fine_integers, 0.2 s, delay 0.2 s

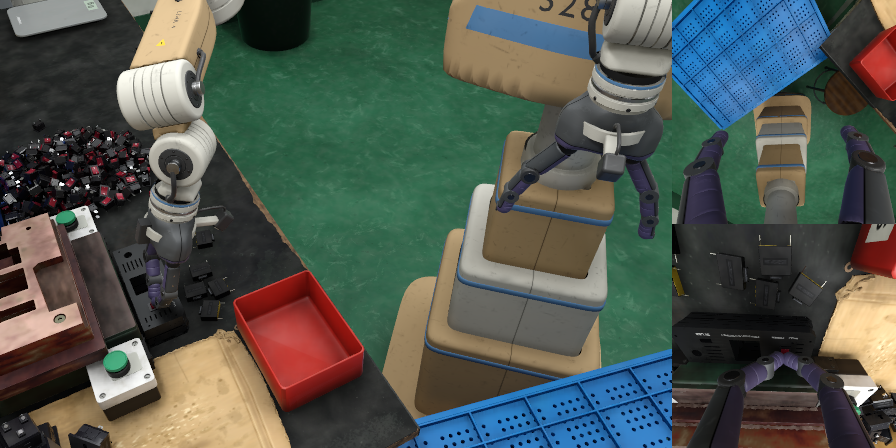R 429 -531 58, 24 -24 -94, 70 71 0, 0, tips 0 -8 146, 0 5 147. L 346 -26 270, 0 0 -100, 0 -100 0, 126, tips 0 75 146, 0 -74 147. Camera 877 -145 726, -68 -19 -70, -27 96 0
42901,-53054,5796,10741,26049,-1861,0,0,-756,14608,0,542,14692,34604,-2579,26990,-31395,-4,34,12610,0,7457,14601,0,-7407,14654

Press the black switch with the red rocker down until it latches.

42898,-53043,5459,10735,26050,-1860,4,0,-471,14440,0,55,14485,34607,-2562,26991,-31405,-5,19,12610,0,7457,14601,0,-7407,14654
